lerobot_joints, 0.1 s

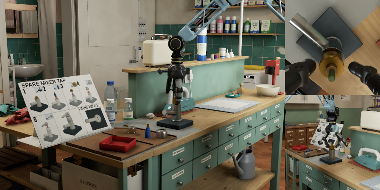R joints -15 40 7 93 -6 47 68, 733 246 146, 0 -1 -100, 73 -68 0, 55, tips 0 -40 176, 30 125 157, 0 38 178, -30 124 157. Torso joints 570. Camera -391 1740 482, 66 -73 -17, -74 -67 0
{"j1.pos": -15.1, "j2.pos": 39.9, "j3.pos": 7.1, "j4.pos": 93.4, "j5.pos": -6.4, "j6.pos": 47.5, "j7.pos": 67.8, "grip.pos": 36, "thumb_x.pos": 0.0, "thumb_y.pos": -40.2, "thumb_z.pos": 175.8, "index_x.pos": 30.3, "index_y.pos": 124.7, "index_z.pos": 157.1, "middle_x.pos": 0.0, "middle_y.pos": 37.8, "middle_z.pos": 178.0, "ring_x.pos": -30.3, "ring_y.pos": 124.4, "ring_z.pos": 157.0, "t1.pos": 569.8}

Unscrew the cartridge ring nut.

{"j1.pos": -19.4, "j2.pos": 39.7, "j3.pos": 0.9, "j4.pos": 93.5, "j5.pos": -0.8, "j6.pos": 47.2, "j7.pos": 87.5, "grip.pos": 36, "thumb_x.pos": 0.0, "thumb_y.pos": -40.2, "thumb_z.pos": 175.8, "index_x.pos": 30.3, "index_y.pos": 124.3, "index_z.pos": 157.2, "middle_x.pos": 0.0, "middle_y.pos": 38.5, "middle_z.pos": 178.2, "ring_x.pos": -30.3, "ring_y.pos": 123.9, "ring_z.pos": 157.8, "t1.pos": 569.8}
